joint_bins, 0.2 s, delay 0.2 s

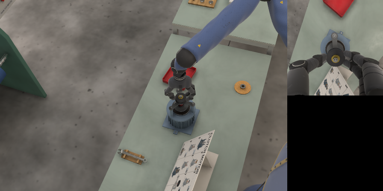R joints 128 24 -126 111 -61 26 -42, 713 -91 234, -1 0 -100, -82 -57 1, 49, tips 0 -36 177, 15 35 178, -15 35 178. Torso joints 625. Base. Camera 239 701 1700, 37 -40 -84, -83 -54 -11

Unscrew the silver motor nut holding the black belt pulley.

128 128 128 128 128 128 128 87 128 113 131 128 139 130 128 139 130 128 128 128 128
